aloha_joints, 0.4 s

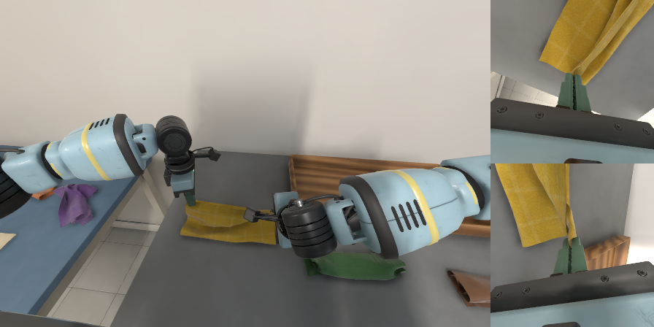R joints 118 23 -114 125 40 -72 13, 467 -39 81, 63 16 -76, 74 18 65, 2. L joints 103 43 -85 103 89 -92 -11, 475 202 86, -8 -3 -100, -94 -33 9, 2. Torso joints 451. Base. Head 7 41. Camera 170 10 514, 74 9 -66, 12 -99 0
[1.793, 0.749, -1.481, 1.791, 1.549, -1.603, -0.196, 0.02, 2.063, 0.400, -1.994, 2.177, 0.702, -1.264, 0.228, 0.02, 0.451, 0.000, 0.000, 0.000, 0.121, 0.722]

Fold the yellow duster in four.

[1.745, 0.689, -1.493, 1.624, 1.508, -1.550, -0.177, 0.03, 2.008, 0.420, -2.058, 2.074, 0.541, -1.118, 0.186, 0.03, 0.451, 0.000, 0.000, 0.000, 0.121, 0.722]
